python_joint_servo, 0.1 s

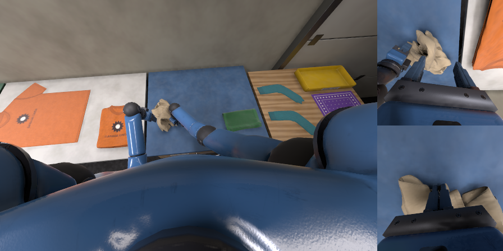R joints -31 28 42 0 -69 -11, 495 39 816, 0 0 -100, -67 74 0, 8. L joints 3 -2 112 6 -96 -21, 473 212 982, 25 -9 -96, 34 94 0, 70. Torso joints 823. Base. Head -6 67. Camera 87 -6 1725, 39 -4 -92, -11 -99 0
right.servo_j([-0.549, 0.487, 0.728, 0.002, -1.213, -0.185])
right.gripper.move(0.008)
left.servo_j([0.048, -0.029, 1.947, 0.103, -1.668, -0.374])
left.gripper.move(0.070)
torso.move(0.823)
base.move(0.000, 0.000, 0.000)
head.move(-0.106, 1.174)

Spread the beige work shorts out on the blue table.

right.servo_j([-0.543, 0.496, 0.705, -0.001, -1.203, -0.190])
right.gripper.move(0.006)
left.servo_j([0.047, -0.027, 1.945, 0.103, -1.668, -0.373])
